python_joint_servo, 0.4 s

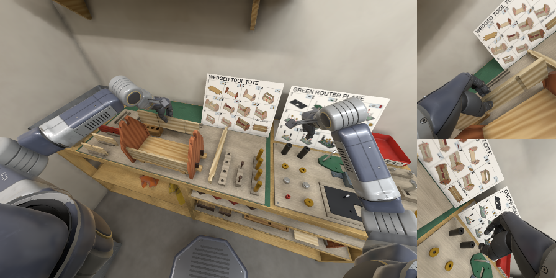R joints 50 61 -57 101 27 -93 13, 558 -322 212, 8 -34 -94, 100 4 7, 11, tips 15 29 124, 15 66 125, 7 43 74, -10 40 66, -21 39 59. L joints 62 84 -80 96 68 -64 25, 564 271 207, 5 0 -100, -98 17 -5, 5, tips 15 -37 124, 24 -57 125, 6 -57 125, -10 -42 56, -22 -42 51. Torso joints 624. Base. Head 9 49. Camera 111 12 622, 65 10 -75, 15 -99 0
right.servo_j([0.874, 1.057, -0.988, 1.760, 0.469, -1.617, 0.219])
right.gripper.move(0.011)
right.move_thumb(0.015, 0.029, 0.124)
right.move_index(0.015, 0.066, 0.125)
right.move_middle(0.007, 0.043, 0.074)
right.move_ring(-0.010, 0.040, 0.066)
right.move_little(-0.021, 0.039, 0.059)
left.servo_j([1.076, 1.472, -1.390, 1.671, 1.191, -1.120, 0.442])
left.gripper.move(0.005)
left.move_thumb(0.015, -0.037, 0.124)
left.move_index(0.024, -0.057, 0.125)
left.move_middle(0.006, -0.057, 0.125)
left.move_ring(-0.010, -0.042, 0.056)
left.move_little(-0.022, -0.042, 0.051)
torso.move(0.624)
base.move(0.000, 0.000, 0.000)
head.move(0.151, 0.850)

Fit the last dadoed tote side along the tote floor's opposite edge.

right.move_thumb(0.015, 0.028, 0.124)
right.move_index(0.014, 0.066, 0.125)
left.servo_j([1.080, 1.474, -1.392, 1.696, 1.170, -1.136, 0.489])
left.gripper.move(0.000)
left.move_thumb(0.017, -0.055, 0.117)
left.move_index(0.022, -0.048, 0.122)
left.move_middle(0.005, -0.049, 0.122)
left.move_ring(-0.011, -0.042, 0.057)
left.move_little(-0.021, -0.042, 0.051)
